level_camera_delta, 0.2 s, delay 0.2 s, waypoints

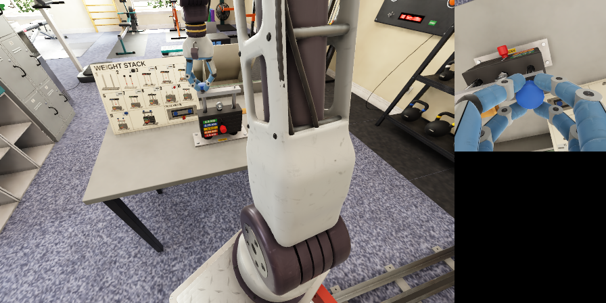R -89 273 593, 1 100 -1, -100 1 -3, 9, tips 19 -13 145, 18 12 145, -18 11 145, -18 -12 145. Base. Head -41 46. Camera 1329, 0 72 69, 100 0 0

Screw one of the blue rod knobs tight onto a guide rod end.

R500499500500562499491t499508497i500488495m500489496r500510496 B500500500
